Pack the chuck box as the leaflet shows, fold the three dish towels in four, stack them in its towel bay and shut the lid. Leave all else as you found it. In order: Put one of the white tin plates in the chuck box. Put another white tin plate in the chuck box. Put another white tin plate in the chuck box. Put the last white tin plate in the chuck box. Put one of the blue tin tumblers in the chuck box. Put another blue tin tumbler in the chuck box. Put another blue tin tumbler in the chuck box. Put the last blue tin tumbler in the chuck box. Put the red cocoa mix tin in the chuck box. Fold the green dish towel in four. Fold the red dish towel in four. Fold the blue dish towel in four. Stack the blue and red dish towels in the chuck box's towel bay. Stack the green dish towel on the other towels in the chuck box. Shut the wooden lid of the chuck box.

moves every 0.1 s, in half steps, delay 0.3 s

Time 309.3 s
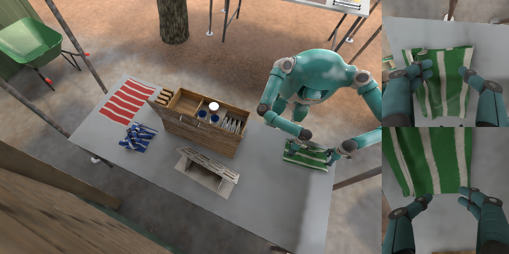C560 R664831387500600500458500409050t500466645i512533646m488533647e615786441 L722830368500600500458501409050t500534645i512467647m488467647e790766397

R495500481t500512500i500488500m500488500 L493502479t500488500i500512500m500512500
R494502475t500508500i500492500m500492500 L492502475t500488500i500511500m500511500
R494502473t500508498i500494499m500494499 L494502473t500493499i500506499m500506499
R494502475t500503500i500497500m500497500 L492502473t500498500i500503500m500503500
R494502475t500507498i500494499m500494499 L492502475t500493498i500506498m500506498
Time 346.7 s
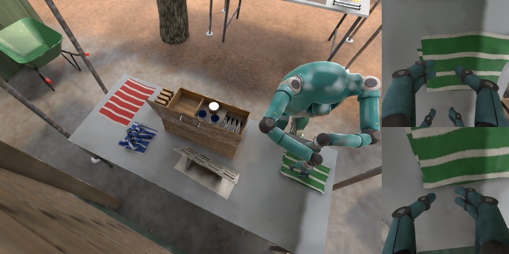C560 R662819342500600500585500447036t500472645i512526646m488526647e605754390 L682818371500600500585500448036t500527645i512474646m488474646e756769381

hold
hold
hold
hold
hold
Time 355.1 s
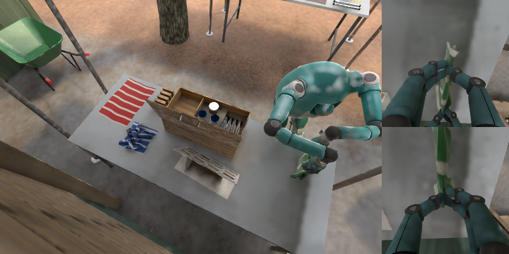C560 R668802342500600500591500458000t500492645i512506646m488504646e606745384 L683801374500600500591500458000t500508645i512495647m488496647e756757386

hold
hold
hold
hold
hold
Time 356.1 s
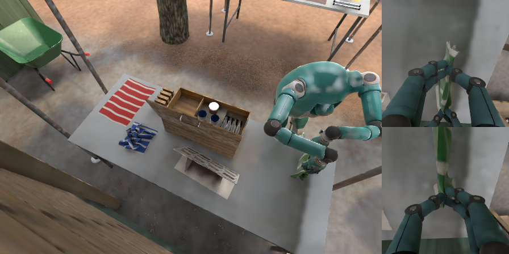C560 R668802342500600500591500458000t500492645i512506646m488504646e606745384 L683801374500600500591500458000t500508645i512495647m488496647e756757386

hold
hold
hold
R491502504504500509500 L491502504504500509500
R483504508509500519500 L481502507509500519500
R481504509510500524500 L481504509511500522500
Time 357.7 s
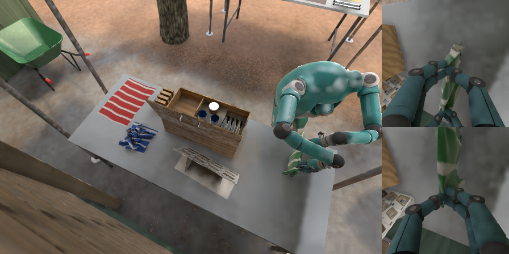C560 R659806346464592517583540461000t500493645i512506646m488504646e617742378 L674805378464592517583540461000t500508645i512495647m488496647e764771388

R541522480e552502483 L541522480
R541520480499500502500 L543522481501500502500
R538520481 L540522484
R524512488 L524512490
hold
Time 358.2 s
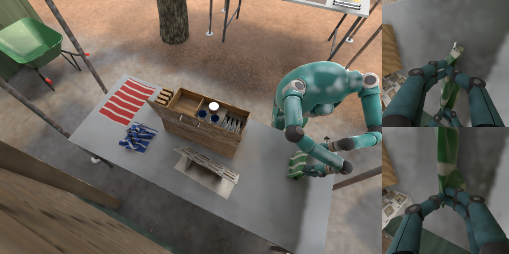C560 R669811342460589519581545462000t500493645i512506646m488504646e631742372 L684810374460590519581545462000t500508645i512495647m488496647e774777390

L500500500
hold
hold
hold
hold
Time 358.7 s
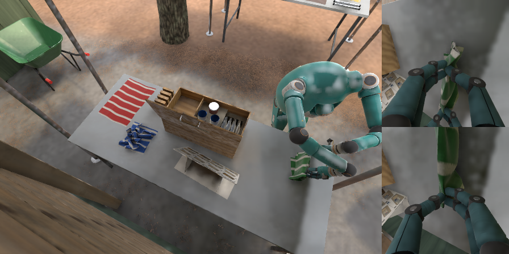C560 R673814340459589519581545462000t500493645i512506646m488504646e638744371 L688812372459589519581545463000t500508645i512495647m488496647e779779391

R501500498
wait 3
R510512494 L512514495
R522526489 L522526489
R528532487501500502500 L528532487
R528530487 L528530487
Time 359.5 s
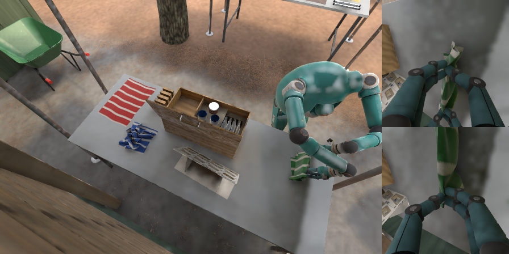C560 R674814340459589519581545462000t500493645i512506646m488504646e638744371 L688812372459589519581545463000t500508645i512495647m488496647e779779391

R527532487 L528532489499500502500
R527532487 L528532489
R527530487 L528532487
R527528487499498502500 L528532487
R527530487 L528532489
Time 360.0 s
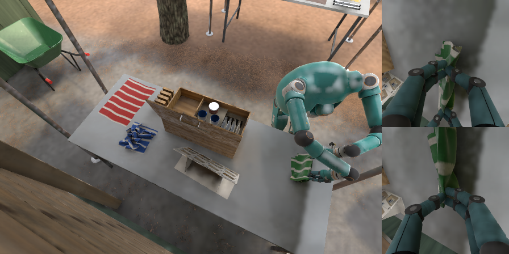C560 R680822337458589520580546462000t500493645i512506646m488504646e648750370 L695820369458589519581546463000t500508645i512495647m488496647e784782393

R527532487 L528532489502500501500
R527530487 L528530487
R524528488 L526528488
R514518494 L516518494
R505506497
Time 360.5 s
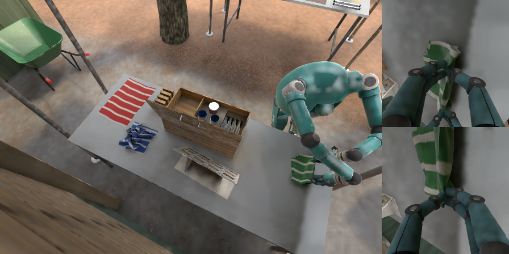C560 R688830333458588520580547463000t500493645i512506646m488504646e660757370 L702829365458588520580547463000t500508645i512495647m488496647e789786396

hold
hold
R505504497 L504504499
R509506496 L509506496
R510508494 L512508495
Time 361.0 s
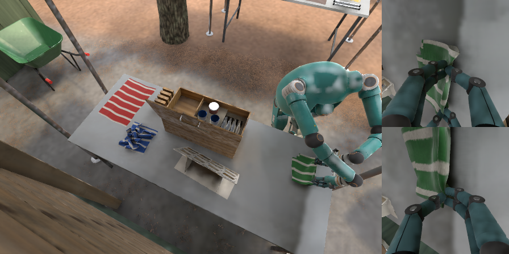C560 R691834331458588519580547463000t500493645i512506646m488504646e666760372 L706832364457588520580547463000t500508645i512495647m488496647e790787397

R510508494 L510508494
L507506498
hold
hold
hold
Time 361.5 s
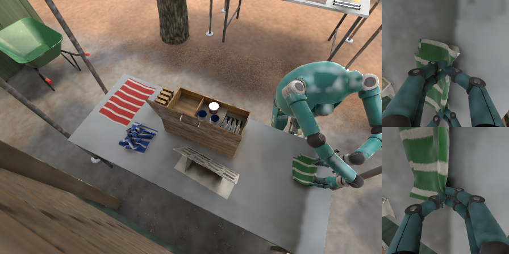C560 R693835331458588519580547463000t500493645i512506646m488504646e670762373 L708834363457588520580547463000t500508645i512495647m488496647e791788398

Rt500514493 Lt500483492i500512494m500512494
Rt500506496i500496498m500497498 Lt500491495i500505496m500504496
R501498498t500491499i500510500m500511500 L500498500t500507499i500490499m500489499
Rt500482501i500518501m500521501 Lt500518500i500480500m500480500
Rt500480501i500520501m500523501 Lt500521501i500479501m500479501
R502502501502500501500i500514501m500516501 Lt500515501m500485501
Rt500494500i500506500m500507500 Lt500506500i500493500m500493500
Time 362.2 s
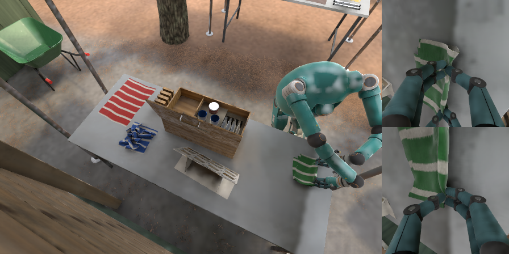C560 R693835330458589519580547463002t500490644i512510645m488507645e671762373 L708834363457588520580547463000t500509644i512492646m488492645e792788398

Li500498500m500498500
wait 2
R500498500 L500498500
R500492500499500498500 L502494499499500498500
R502486499497500495500 L502488499497500495500
R502478499494502490500 L500478500494500490500
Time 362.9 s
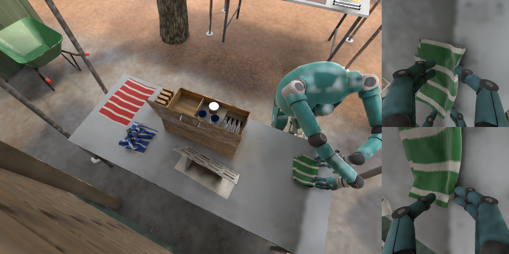C560 R694835330457588520580547463037t500472645i512526646m488526647e672763373 L708834362457588520580547463036t500527645i512474647m488474647e792788398

R500470500492500483500e440464485 L500468500492500483500
R493464502490500476500e417456484 L494464500489500478500
R488464505488500474500 L486464506488500474500
R481468509488500470500 L480468511488500470500
R476464510486500467500 L476464512486502467500
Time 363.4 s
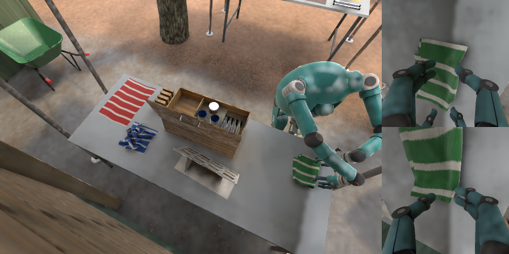C560 R694830330466593515584537461037t500472645i512526646m488526647e663758371 L709828362466593515584537461036t500527645i512474647m488474647e791783396

R474466512484500467500 L473466513486500467500
R476470512486500467500 L474470512486500469500
R485482508493500479500 L486482506491500481500
R495494503498500493500
L502500499
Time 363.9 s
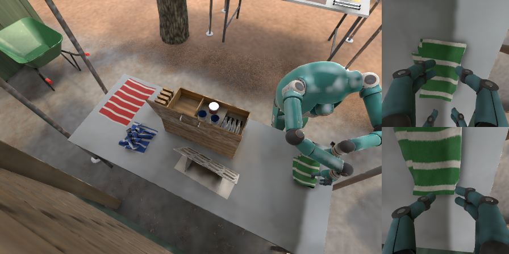C560 R689821332494600502590506458037t500472645i512526646m488526647e634749371 L704819365494600503591506458036t500527645i512474647m488474647e779772389

L501500498500500500500
R498500499
hold
R491502510500494500500t500491500i500509500m500509500 L510496503500508500500
R476508527500484500500t500484500i500516500m500516500 L526490505500522500500
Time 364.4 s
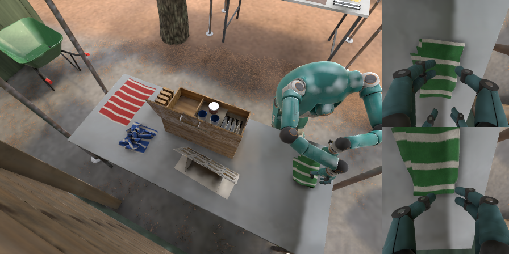C560 R688819333500600500591500458037t500472645i512526646m488526647e626748374 L703818365500600500591500458036t500527645i512474647m488474647e774768387

R468512541500476500500 L536484504500530500500
R470514548500472500500t500491500m500509500 L538484504500534500500
R480516549500470500500 L538484504500534500500
R491516549502470501500 L540484507500534500500
R499516548502468499500e481498509 L540484507500534500500
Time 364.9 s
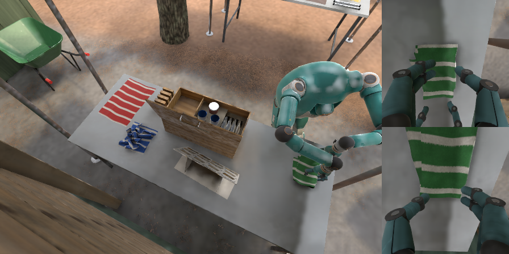C560 R683821339500600500595500470064t500459645i512540647m488540647e621748376 L708815366500600500583500444036t500527645i512474647m488474647e779767387

R504516547501468498500 L539484509500534500500
R506516547501468498500 L539484511500532500500
R508518548501468498500 L536486512500532500500
R508518546501468498500 L536488514500534500500
R508518546501468498500 L535488516500534500500
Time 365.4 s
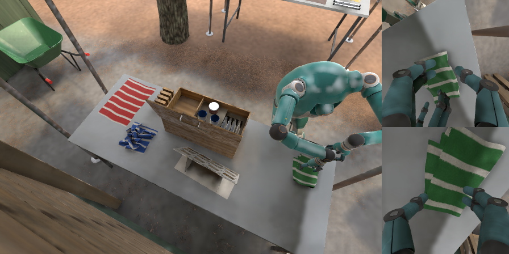C560 R682825352501600500600499499067t500457645i512542646m488541647e614748379 L719811368500600500561500420036t500527645i512474647m488474647e789764389

R510520546502468499500 L536488518498534499500
R512526547502468501500 L536488518499534498500
R514534541500470500500 L536488518501532498500
R513544535500476500500 L536488520500532500500
R510538525500484500500 L527490516500526500500
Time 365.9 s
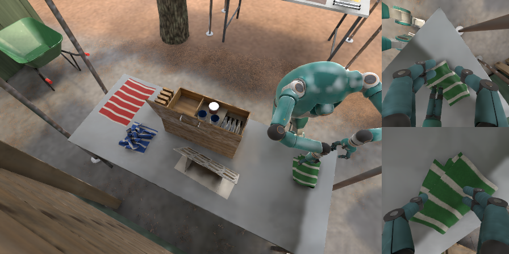C560 R684830365503600501596497529067t500457645i512542646m488541647e612751380 L729808372500600499533500405036t500527645i512474647m488474647e799762392

R505518512500492500500 L512496508
hold
hold
hold
hold
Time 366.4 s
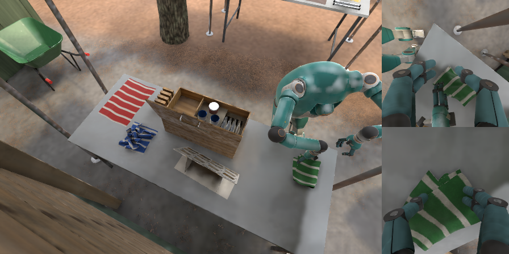C560 R686838372503600502590497544067t500457645i512542646m488541647e614756379 L735805376500600500512500401036t500527645i512474647m488474647e807760395

R495504505
R490508508e491496504
R487510509e488496505
R488510507 L500498500
R493512504
R498512501
R500512500
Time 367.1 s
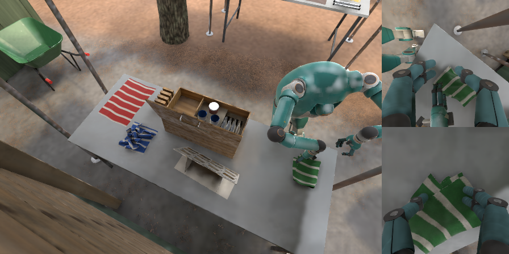C560 R685839373503600502590497544067t500457645i512542646m488541647e613756380 L735805376500600500513500401036t500527645i512474647m488474647e807760395

R500512500
hold
Rm500501500
R500506500500500500500
hold
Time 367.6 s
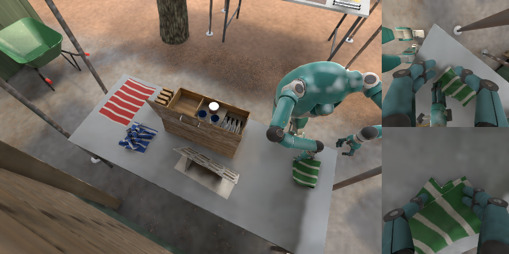C560 R684842374503600502590497544067t500457645i512541646m488541647e612757380 L735805376500600500513500401036t500527645i512474647m488474647e807760395

Rt500504500i500496500m500496500
Rt500512500i500488500m500488500
hold
Rt500512500i500488500m500488500
Rt500504500i500497500m500497500
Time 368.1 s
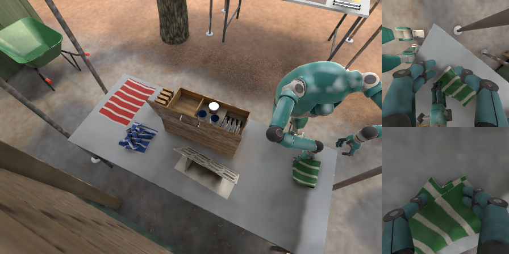C560 R684842374504600502590496544065t500458645i512541646m488540646e612757381 L735805376500600500513500401036t500527645i512474647m488474647e807760395

Rt500510498i500493499m500492499
Rt500516496i500488498m500487497
Rt500516496i500487498m500486497
Rt500512497i500489499m500488498
Rt500504500m500494500
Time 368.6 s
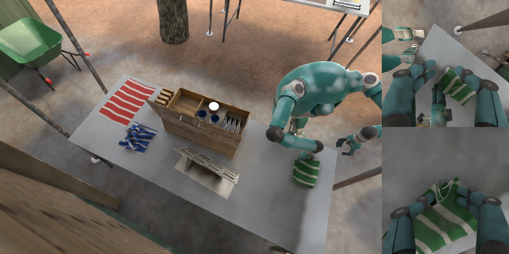C560 R684842374504600502590496544039t500472645i512529645m488529646e612757381 L735805376500600500513500401036t500527645i512474647m488474647e807760395

Rt500500501i500498501
Rt500498502m500500501
Rt500497502i500501502
R498502499t500497502i500502502m500501502
R498498499t500494502i500506502m500505502
R498494499t500486502i500514502m500513502
R500492500t500482501i500518501m500517501
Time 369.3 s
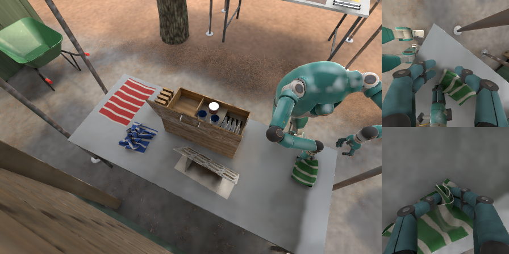C560 R684842374504600502590496544016t500484643i512516644m488517645e612758380 L735805376500600500513500401036t500527645i512474647m488474647e807760395

R500492500t500485500i500516500m500515500
R500494500t500491500
R500494500i500504500
hold
R500496500
